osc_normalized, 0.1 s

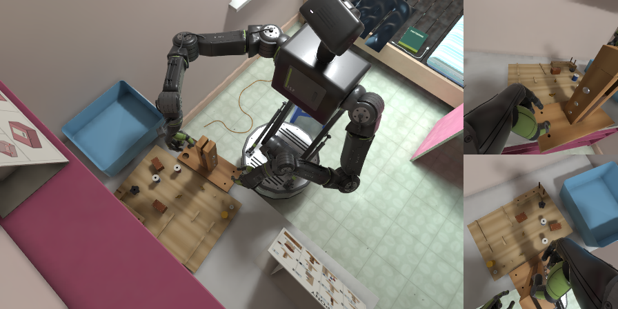R 545 -179 255, -16 67 -73, 53 -57 -63, 17, tips 17 25 107, 17 69 108, 6 43 74, -10 40 66, -22 39 60. L 453 -10 109, 9 -70 -71, -99 -14 1, 15, tips 15 -25 124, 15 -68 125, 7 -43 74, -10 -40 66, -21 -39 59. Base. Camera 738 213 1261, -27 -24 -93, -68 74 1

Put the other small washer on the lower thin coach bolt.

[0.084, 0.075, -0.036, -0.109, -0.023, -0.004, 0.65, 0.000, 0.000, 0.000, 0.000, 0.000, 0.000, 0.000, 0.000, 0.000, 0.000, 0.000, 0.000, 0.000, 0.000, 0.000, 0.000, 0.002, 0.000, 0.000, 0.000, 0.000, 0.70, 0.000, 0.000, 0.000, 0.000, 0.000, 0.000, 0.000, 0.000, 0.000, 0.000, 0.000, 0.000, 0.000, 0.000, 0.000, 0.000, 0.000, 0.000]
